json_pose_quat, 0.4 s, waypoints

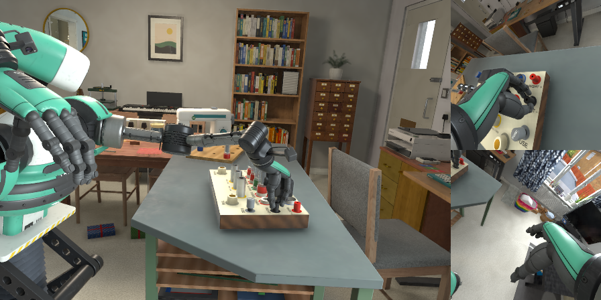R 344 -328 286, 1 0 -100, 100 0 1, 96, tips 15 -12 123, 21 106 124, 4 106 125, -13 107 122, -28 104 102. L 673 151 74, 0 -2 -100, -59 -81 1, 17, tips 15 -30 124, 23 -62 125, 6 -64 125, -10 -40 66, -21 -39 59. Base. Camera 643 -729 433, -13 96 -24, 99 15 5
{"right": {"position": [0.344, -0.328, 0.286], "rotation": [0.003, 0.707, 0.707, 0.001], "gripper": 0.096, "thumb": [0.015, -0.012, 0.123], "index": [0.021, 0.106, 0.124], "middle": [0.004, 0.106, 0.125], "ring": [-0.013, 0.107, 0.122], "little": [-0.028, 0.104, 0.102]}, "left": {"position": [0.673, 0.151, 0.074], "rotation": [0.007, 0.950, -0.311, 0.002], "gripper": 0.017, "thumb": [0.015, -0.030, 0.124], "index": [0.023, -0.062, 0.125], "middle": [0.006, -0.064, 0.125], "ring": [-0.010, -0.040, 0.066], "little": [-0.021, -0.039, 0.059]}, "base": [0.000, 0.000, 0.000]}

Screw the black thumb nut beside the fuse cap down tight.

{"right": {"position": [0.343, -0.328, 0.286]}, "left": {"position": [0.671, 0.151, 0.074], "rotation": [0.007, 0.991, -0.132, -0.002], "gripper": 0.000, "thumb": [0.016, -0.039, 0.123], "index": [0.023, -0.057, 0.124], "middle": [0.006, -0.059, 0.124], "ring": [-0.010, -0.040, 0.065]}}
